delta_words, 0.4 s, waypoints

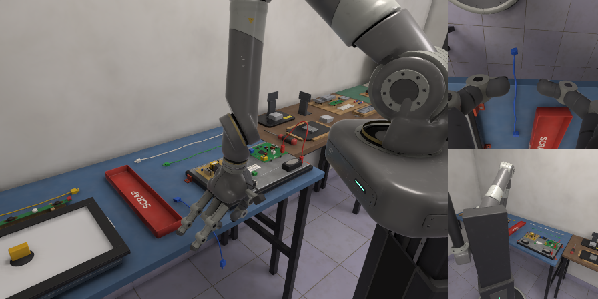R 19 563 652, -8 100 2, -76 -5 -64, 33, tips 0 -29 158, 30 125 157, 0 28 160, -30 124 157. Base. Camera 1447, 1 46 89, 100 -3 0

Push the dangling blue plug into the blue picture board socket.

R right 7 down 59 near 13 tipaway 5 ccw 5 tipleft 4 close 1t500500500i500500500m500500500r500499501
